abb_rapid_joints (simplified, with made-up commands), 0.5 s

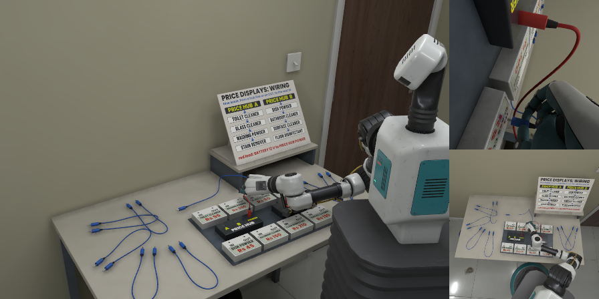R joints -25 34 114 -38 -53 14, 357 -477 55, 15 -85 -50, 99 14 6, 0, tips 17 35 106, 19 56 108, 6 45 64, -10 43 56, -21 41 52. Torso joints 351. Base. Camera 565 958 899, -7 -90 -42, -100 7 2
MoveAbsJ [-25.3,33.7,114.4,-38.3,-53.3,13.8], v10, fine, tool0;
g_MoveTo 0.4;
Set_thumb [17.2,35.1,106.2];
Set_index [18.6,56.2,108.0];
Set_middle [6.5,44.9,63.6];
Set_ring [-9.8,42.9,56.4];
Set_little [-21.4,41.3,51.6];
Set_torso [351.0];
Set_base [0.0,0.0,0.0];

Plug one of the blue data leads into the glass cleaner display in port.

MoveAbsJ [-25.3,31.8,110.7,-42.3,-49.6,17.6], v40, fine, tool0;
g_MoveTo 0.1;
Set_thumb [21.2,59.8,88.1];
Set_index [23.8,33.0,88.9];
Set_middle [6.5,44.9,63.0];
Set_ring [-9.9,43.0,55.7];
Set_little [-21.4,41.3,50.6];
